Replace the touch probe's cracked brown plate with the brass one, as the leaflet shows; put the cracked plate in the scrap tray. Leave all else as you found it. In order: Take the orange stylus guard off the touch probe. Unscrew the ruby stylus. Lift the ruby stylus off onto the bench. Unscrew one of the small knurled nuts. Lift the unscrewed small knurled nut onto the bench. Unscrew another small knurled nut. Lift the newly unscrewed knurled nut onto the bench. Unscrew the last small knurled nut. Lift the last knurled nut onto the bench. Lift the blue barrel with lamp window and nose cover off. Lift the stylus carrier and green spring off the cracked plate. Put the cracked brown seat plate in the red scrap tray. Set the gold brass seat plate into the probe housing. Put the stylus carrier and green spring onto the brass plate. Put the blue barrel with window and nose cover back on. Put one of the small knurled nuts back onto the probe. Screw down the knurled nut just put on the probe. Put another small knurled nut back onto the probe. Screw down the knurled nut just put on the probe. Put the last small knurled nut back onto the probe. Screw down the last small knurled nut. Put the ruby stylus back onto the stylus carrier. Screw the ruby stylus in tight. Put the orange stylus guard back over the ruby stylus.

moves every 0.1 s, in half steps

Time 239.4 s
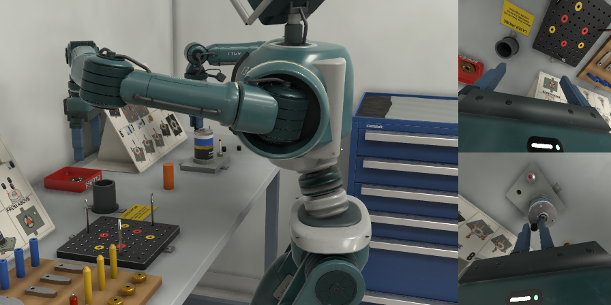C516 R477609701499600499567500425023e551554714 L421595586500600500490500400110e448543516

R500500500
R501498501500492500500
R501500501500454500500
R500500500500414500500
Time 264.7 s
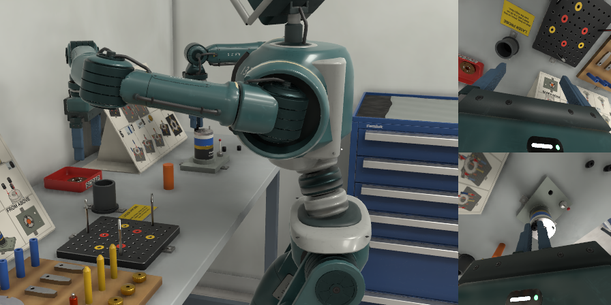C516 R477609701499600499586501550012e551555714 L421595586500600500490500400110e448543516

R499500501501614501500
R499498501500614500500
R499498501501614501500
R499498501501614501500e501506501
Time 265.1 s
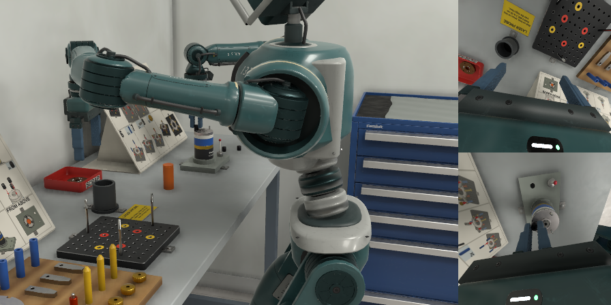C516 R477609701499600500596501471012e551554714 L421595586500600500490500400110e448543516

R499498501501616501500
R500498500499616501500
R499500499499590501500
R500500500500546500500
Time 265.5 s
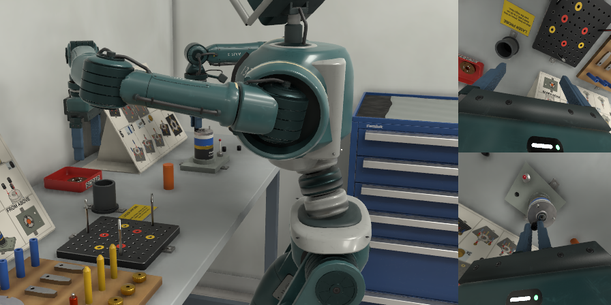C516 R477609701499600499554500416013e551555714 L421595586500600500490500400110e448543516

hold
hold
R500500500500502500510
hold
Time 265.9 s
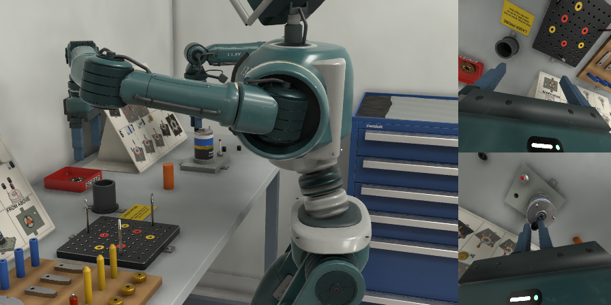C516 R477609701499600499552500415020e551555714 L421595586500600500490500400110e448543516

hold
hold
R500496500
R500482500
R501468501500494500500
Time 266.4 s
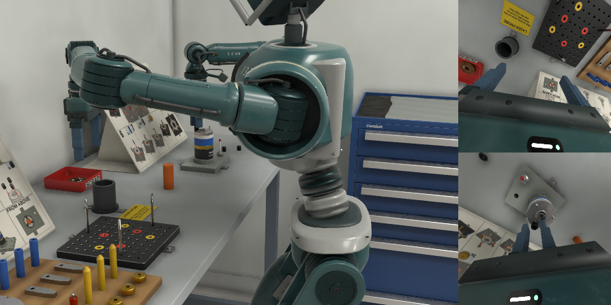C516 R477607701499600499552500415022e551555714 L421595586500600500490500400110e448543516

R506458509500468500500
R510458518500440500500
R517480534500424500500
R524510550501418499500e528500495
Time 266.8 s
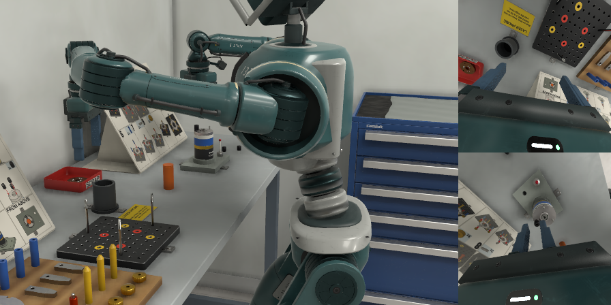C516 R479600705499600499579501439022e553554713 L421595586500600500490500400110e448543516

R529538561501416499500
R533552565499416499500
R535558567499416499500
R533558568500416500500
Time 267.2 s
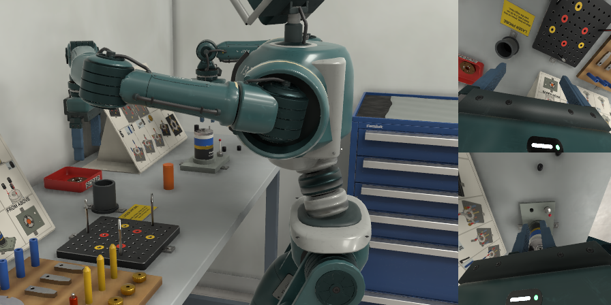C516 R485610719499600499600501495022e560553711 L421595586500600500490500400110e448543516

R533558568501416501500
R533558568500416500500e513502496
R533558565500416500500e504504499
R532556564500414500500e500502500
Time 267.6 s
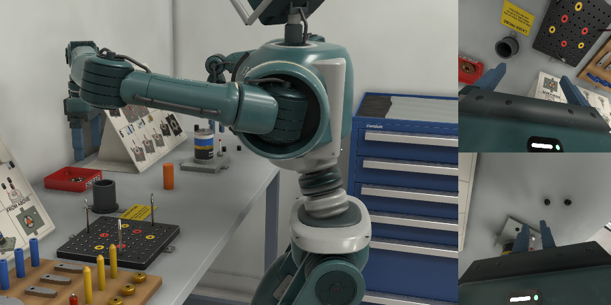C516 R492622733499600499584501554022e562553711 L421595586500600500490500400110e448543516

R526544553500416500500e499506501
R518532538500422500500
R508518520501450501500
R504508507501480501500
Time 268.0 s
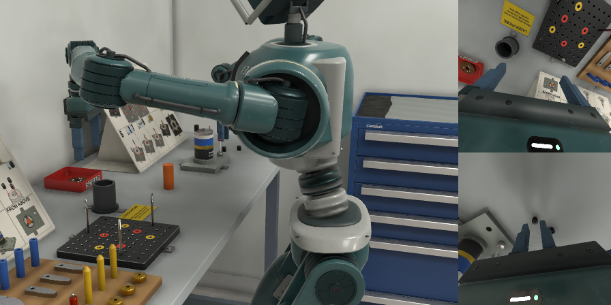C516 R497630742499600499547501588022e561553711 L421595586500600500490500400110e448543516

hold
hold
R500516497
R501532496
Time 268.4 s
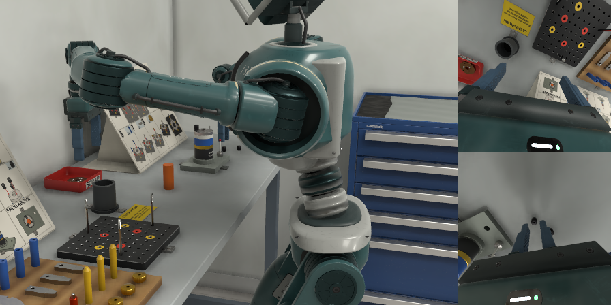C516 R497631742499600500546501589022e562553711 L421595586500600500490500400110e448543516

R500538497
R500530500
R501516499
hold
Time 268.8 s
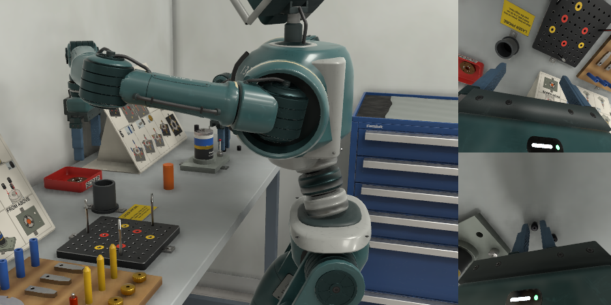C516 R497637741499600500546501589022e560554711 L421595586500600500490500400110e448543516

R500500500
hold
R500500500500500500478
hold
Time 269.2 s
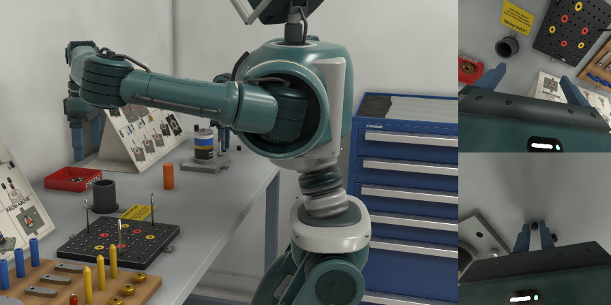C516 R497637741499600500546501589015e560554711 L421595586500600500490500400110e448543516

hold
hold
hold
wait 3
R499482499500494500500
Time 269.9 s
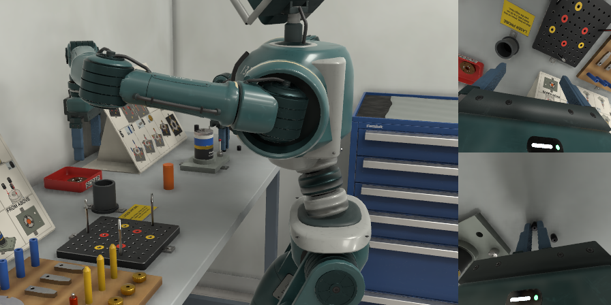C516 R497637741499600500546501589013e560554711 L421595586500600500490500400110e448543516

R497462497500482500500
R496444490500452500500
R495438480499422499500
R492438466499406499500e518500493
